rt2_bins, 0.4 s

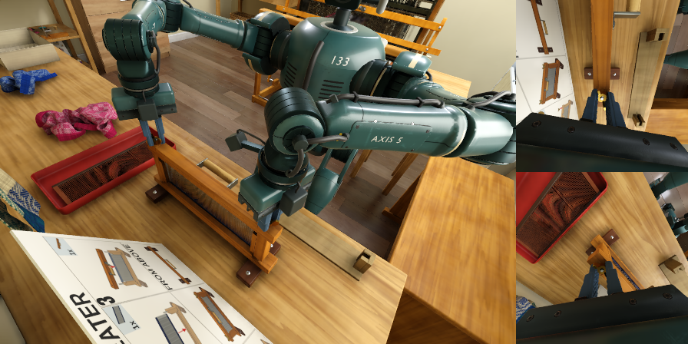R 527 -177 179, 0 0 -100, -88 48 0, 15. L 534 153 179, 0 -1 -100, -97 24 0, 15. Base. Camera 753 252 537, -60 -37 -71, -60 79 9

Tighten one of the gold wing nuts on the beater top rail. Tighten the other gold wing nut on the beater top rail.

0 128 128 128 127 128 127 254 128 128 128 128 128 127 255 128 128 128
